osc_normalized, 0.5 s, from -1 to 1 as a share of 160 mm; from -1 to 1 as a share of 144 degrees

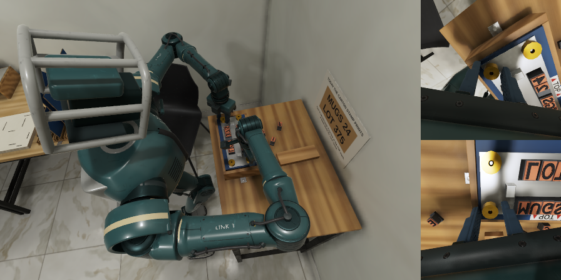R 373 11 91, 0 1 -100, -15 99 1, 35. L 326 228 92, -1 0 -100, 64 -77 -1, 35. Base. Camera 246 -364 856, 0 55 -84, 97 -22 -14

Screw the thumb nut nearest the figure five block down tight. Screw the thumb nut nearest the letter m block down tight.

[0.000, -0.003, 0.001, -0.002, 0.000, 0.274, 0.36, 0.000, -0.003, 0.003, 0.005, -0.001, 0.272, 0.36, 0.000, 0.000, 0.000]
